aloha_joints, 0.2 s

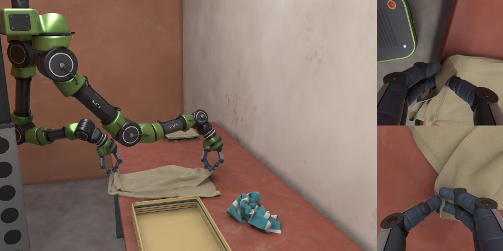R joints 1 34 62 -30 -70 -130, 715 -288 866, -1 0 -100, -67 74 0, 0, tips 0 -6 141, 12 7 144, -12 8 144. L joints -52 -18 122 -30 -63 -134, 345 -23 844, 15 -11 -98, 97 -19 17, 0, tips 0 5 142, 12 -8 145, -12 -8 145. Torso joints 634. Base. Camera -295 -1588 1539, 54 80 -28, 83 -56 0
[-0.908, -0.316, 2.125, -0.532, -1.106, -2.341, 0.00, 0.000, 0.005, 0.142, 0.012, -0.008, 0.145, -0.012, -0.008, 0.145, 0.023, 0.602, 1.088, -0.522, -1.221, -2.270, 0.00, 0.000, -0.006, 0.141, 0.012, 0.007, 0.144, -0.012, 0.008, 0.144, 0.634, 0.000, 0.000, 0.000]

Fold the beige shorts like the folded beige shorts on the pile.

[-0.908, -0.316, 2.126, -0.532, -1.107, -2.341, 0.00, 0.000, -0.009, 0.134, 0.012, 0.005, 0.139, -0.012, 0.005, 0.139, 0.015, 0.595, 1.128, -0.520, -1.253, -2.280, 0.00, 0.000, 0.007, 0.134, 0.012, -0.003, 0.140, -0.012, -0.004, 0.139, 0.634, 0.000, 0.000, 0.001]
